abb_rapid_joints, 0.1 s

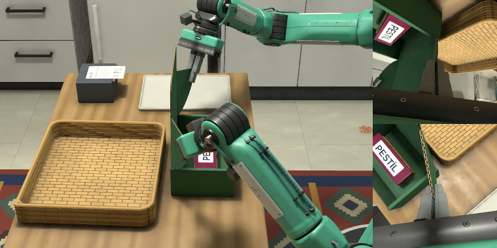R joints 71 33 -46 97 -103 90 -3, 669 -111 175, 31 45 -84, 83 -55 1, 2. L joints 62 39 -33 97 80 -88 -17, 680 222 178, 36 -58 -73, 85 52 1, 3. Torso joints 505. Base. Camera 674 1293 999, 0 -82 -57, -100 0 -1
T_ROB_R: MoveAbsJ [71.0,33.4,-46.5,97.2,-102.9,89.6,-3.0], vmax, fine, tool0;
T_ROB_R: g_MoveTo 2.5;
T_ROB_L: MoveAbsJ [62.0,39.3,-32.6,96.7,80.5,-87.7,-16.6], vmax, fine, tool0;
T_ROB_L: g_MoveTo 2.5;
Set_torso [505.5];
Set_base [0.0,0.0,0.0];

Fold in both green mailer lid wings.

T_ROB_R: MoveAbsJ [71.0,33.4,-47.5,101.2,-107.6,89.6,8.4], vmax, fine, tool0;
T_ROB_R: g_MoveTo 4.2;
T_ROB_L: MoveAbsJ [61.1,40.1,-33.3,102.2,75.0,-86.4,-5.7], vmax, fine, tool0;
T_ROB_L: g_MoveTo 4.5;
Set_base [0.1,-0.1,0.0];
